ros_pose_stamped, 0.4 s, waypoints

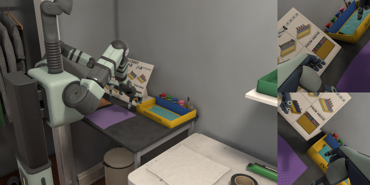R 534 18 84, 3 12 -99, 100 6 4, 60, tips 13 -10 103, 13 89 104, 5 36 62, -8 34 56. L 543 228 81, 2 -14 -99, -99 14 -4, 65, tips 12 0 104, 18 -78 105, 3 -78 105, -11 -79 102. Base. Camera -388 -1096 757, 60 70 -38, 76 -65 0
right_pose: {position: {x: 0.5337, y: 0.0176, z: 0.0836}, orientation: {x: -0.682, y: -0.729, z: -0.054, w: 0.028}}
right_gripper: {position: 0.0605}
right_thumb: {thumb_x: 0.0126, thumb_y: -0.0105, thumb_z: 0.1032}
right_index: {index_x: 0.0130, index_y: 0.0890, index_z: 0.1038}
right_middle: {middle_x: 0.0048, middle_y: 0.0362, middle_z: 0.0625}
right_ring: {ring_x: -0.0084, ring_y: 0.0341, ring_z: 0.0558}
left_pose: {position: {x: 0.5432, y: 0.2285, z: 0.0814}, orientation: {x: 0.654, y: -0.754, z: 0.058, w: 0.039}}
left_gripper: {position: 0.0654}
left_thumb: {thumb_x: 0.0124, thumb_y: -0.0002, thumb_z: 0.1043}
left_index: {index_x: 0.0180, index_y: -0.0783, index_z: 0.1053}
left_middle: {middle_x: 0.0030, middle_y: -0.0781, middle_z: 0.1050}
left_ring: {ring_x: -0.0108, ring_y: -0.0787, ring_z: 0.1023}
base: {forward: 0.0000, left: 0.0000, turn_left: 0.000}

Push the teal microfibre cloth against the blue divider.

right_pose: {position: {x: 0.5808, y: -0.0045, z: 0.0845}, orientation: {x: -0.496, y: -0.868, z: -0.006, w: -0.022}}
right_gripper: {position: 0.0607}
right_thumb: {thumb_x: 0.0123, thumb_y: -0.0102, thumb_z: 0.1031}
right_index: {index_x: 0.0127, index_y: 0.0888, index_z: 0.1041}
right_middle: {middle_x: 0.0048, middle_y: 0.0367, middle_z: 0.0624}
right_ring: {ring_x: -0.0084, ring_y: 0.0341, ring_z: 0.0557}
left_thumb: {thumb_x: 0.0124, thumb_y: 0.0002, thumb_z: 0.1043}
left_index: {index_x: 0.0179, index_y: -0.0785, index_z: 0.1053}
left_middle: {middle_x: 0.0030, middle_y: -0.0783, middle_z: 0.1050}
left_ring: {ring_x: -0.0108, ring_y: -0.0790, ring_z: 0.1022}
base: {forward: 0.0000, left: -0.0001, turn_left: 0.000}
